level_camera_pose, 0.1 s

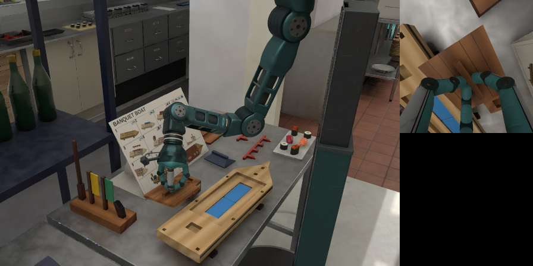R -70 722 993, 0 100 -7, 9 7 99, 8, tips 0 -9 148, 16 9 151, -8 5 148. Base. Camera 831, 1 46 89, 100 -2 0
R482681498500600493509507599008t500500500i500500500m500500500 B500500500

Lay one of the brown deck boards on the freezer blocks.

R495675494500600496509504599000t500507496i481489488m511493492
